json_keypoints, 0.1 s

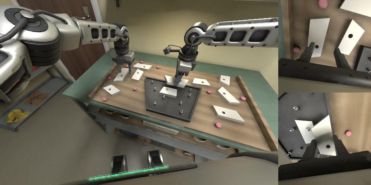R 442 -245 884, 0 0 -100, 91 -42 0, 48. L 573 19 860, 0 0 -100, -40 -92 0, 56. Base. Head -7 51. Camera 116 -9 1215, 62 -8 -78, -12 -99 0
{"right": {"points": [442.5, -245.2, 1004.4, 411.0, -230.7, 884.5, 473.1, -259.2, 884.2]}, "left": {"points": [573.0, 18.8, 980.0, 558.1, -15.9, 859.9, 588.5, 53.8, 860.0]}, "base": [0.0, 0.0, 0.000], "head": [-0.123, 0.891]}

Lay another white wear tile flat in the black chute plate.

{"right": {"points": [442.5, -245.1, 1005.4, 415.5, -232.7, 885.5, 468.6, -257.0, 885.3]}, "left": {"points": [583.7, 32.7, 988.0, 567.0, -6.5, 867.9, 601.2, 72.0, 868.0]}, "head": [-0.121, 0.889]}
